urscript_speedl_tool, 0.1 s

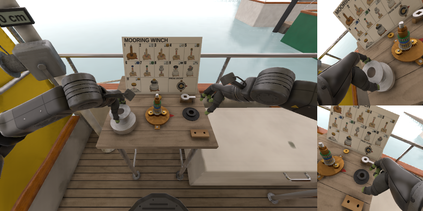R 193 357 332, -34 94 0, 0 0 100, 41, tips 15 9 126, 17 86 127, 6 45 88, -10 40 66, -21 39 60. L -163 376 313, 0 100 0, 0 0 -100, 78, tips 15 -1 125, 24 -95 127, 6 -94 125, -10 -43 56, -22 -41 51. Base. Head 0 38. Camera 470, 0 74 68, 100 0 0

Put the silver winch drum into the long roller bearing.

speedl(in_tool([0.000, 0.000, 0.000, 0.00, 0.00, 0.00]), a=5) # right
rq_move(0) # right
set_thumb([0.000, -0.036, -0.002]) # right
set_index([0.001, 0.031, -0.003]) # right
set_middle([0.016, 0.152, 0.024]) # right
set_ring([0.000, 0.000, 0.000]) # right
set_little([0.000, 0.000, 0.000]) # right
speedl(in_tool([0.000, 0.000, 0.000, 0.00, 0.00, 0.00]), a=5) # left
rq_move(88) # left
set_thumb([0.000, 0.000, 0.000]) # left
set_index([0.000, 0.000, 0.000]) # left
set_middle([0.000, 0.000, 0.000]) # left
set_ring([0.000, 0.000, 0.000]) # left
set_little([0.000, 0.000, 0.000]) # left
set_base([0.000, 0.000, 0.00])
set_head([0.00, 0.00])
